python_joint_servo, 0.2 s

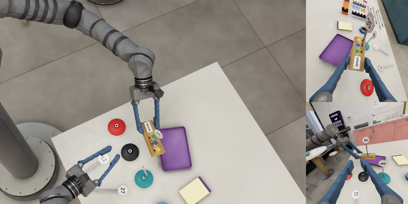R joints 4 67 -35 126 -137 5 14, 483 -174 187, 67 71 -22, 71 -70 -9, 24. L joints 50 19 -52 80 -127 77 -46, 608 -44 116, 12 -69 -72, -92 -36 18, 47. Camera 554 -612 1649, 4 40 -92, 100 1 5
right.servo_j([0.063, 1.174, -0.603, 2.207, -2.398, 0.082, 0.245])
right.gripper.move(0.024)
left.servo_j([0.865, 0.333, -0.906, 1.399, -2.215, 1.351, -0.803])
left.gripper.move(0.047)

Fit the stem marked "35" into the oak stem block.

right.servo_j([0.063, 1.178, -0.606, 2.208, -2.394, 0.075, 0.247])
left.servo_j([0.939, 0.227, -0.939, 1.128, -2.209, 1.262, -0.992])
left.gripper.move(0.037)
